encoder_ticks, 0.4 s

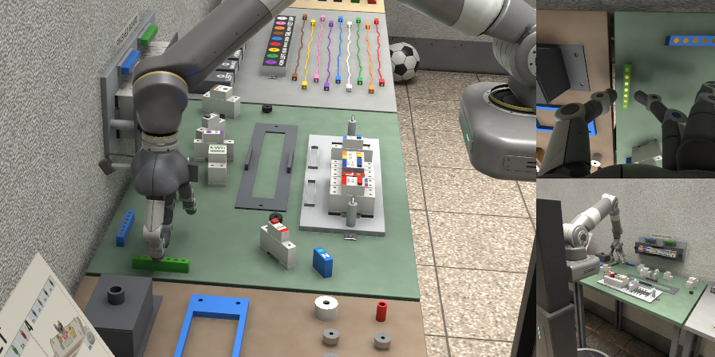R joints -11 58 18 71 -31 60 104, 692 273 55, 0 8 -100, -1 -100 -8, 29, tips 0 -27 176, 30 122 159, 0 25 178, -30 124 158. Torso joints 822. Camera 417 1530 837, 7 -89 -45, -100 -9 4
1922,2705,2256,2859,1699,2734,3234,29,0,-27,176,30,122,159,0,25,178,-30,124,158,822

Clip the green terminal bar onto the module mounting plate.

1924,2703,2257,2867,1701,2720,3237,29,0,-27,176,30,125,157,0,25,178,-30,125,157,822
